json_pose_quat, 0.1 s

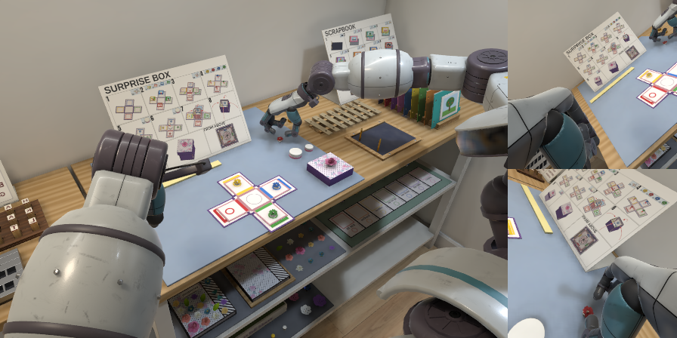R 908 -182 849, 2 0 -100, 82 57 1, 16, tips 24 33 134, 26 84 135, 9 54 93. L 597 405 1030, 1 0 -100, -99 16 -1, 0, tips 29 -54 100, 26 -60 154, 9 -55 93. Base. Camera 67 549 1548, 64 -47 -61, -59 -81 0
{"right": {"position": [0.908, -0.182, 0.849], "rotation": [0.009, 0.465, 0.885, 0.002], "gripper": 0.016, "thumb": [0.024, 0.033, 0.134], "index": [0.026, 0.084, 0.135], "middle": [0.009, 0.054, 0.093]}, "left": {"position": [0.597, 0.405, 1.030], "rotation": [0.004, -0.647, 0.762, -0.002], "gripper": 0.000, "thumb": [0.029, -0.054, 0.100], "index": [0.026, -0.060, 0.154], "middle": [0.009, -0.055, 0.093]}, "base": [0.000, 0.000, 0.000]}

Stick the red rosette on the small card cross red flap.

{"right": {"position": [0.907, -0.181, 0.848], "rotation": [0.008, 0.461, 0.887, 0.002], "gripper": 0.017, "index": [0.026, 0.085, 0.135]}, "left": {"position": [0.597, 0.405, 1.029], "rotation": [0.004, -0.647, 0.763, -0.001], "thumb": [0.029, -0.054, 0.099], "index": [0.026, -0.059, 0.154]}}
